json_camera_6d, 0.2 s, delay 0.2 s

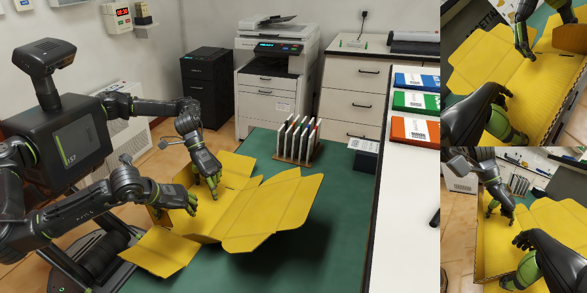R -132 180 872, -5 70 71, 89 -28 35, 73, tips 15 2 124, 21 90 125, 4 90 125, -12 90 122, -27 90 109. L -46 141 1014, 5 85 52, -61 -38 69, 58, tips 14 4 124, 15 -96 125, 6 -43 73, -10 -41 65, -22 -40 59. Base. Camera 1460, -5 -85 -52
{"right": {"position": [-0.132, 0.180, 0.872], "rotation": [-0.448, -0.652, 0.612, 0.892, -0.285, 0.350], "gripper": 0.073, "thumb": [0.015, 0.002, 0.124], "index": [0.021, 0.090, 0.125], "middle": [0.004, 0.090, 0.125], "ring": [-0.012, 0.090, 0.122], "little": [-0.027, 0.090, 0.109]}, "left": {"position": [-0.046, 0.141, 1.014], "rotation": [-0.787, 0.353, -0.505, -0.614, -0.381, 0.691], "gripper": 0.058, "thumb": [0.014, 0.004, 0.124], "index": [0.015, -0.096, 0.125], "middle": [0.006, -0.043, 0.073], "ring": [-0.010, -0.041, 0.065], "little": [-0.022, -0.040, 0.059]}, "base": [0.000, 0.000, 0.000]}

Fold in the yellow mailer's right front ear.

{"right": {"position": [-0.115, 0.162, 0.898], "rotation": [-0.466, -0.649, 0.601, 0.881, -0.280, 0.380], "gripper": 0.069, "thumb": [0.014, 0.006, 0.125], "index": [0.022, 0.089, 0.125], "middle": [0.004, 0.089, 0.125], "ring": [-0.012, 0.090, 0.122], "little": [-0.028, 0.092, 0.108]}, "left": {"position": [-0.045, 0.147, 1.019], "rotation": [-0.787, 0.354, -0.505, -0.615, -0.386, 0.688], "gripper": 0.059, "thumb": [0.015, 0.004, 0.124], "index": [0.015, -0.096, 0.126], "middle": [0.006, -0.043, 0.073], "ring": [-0.010, -0.041, 0.065], "little": [-0.021, -0.040, 0.059]}, "base": [0.000, 0.000, 0.000]}
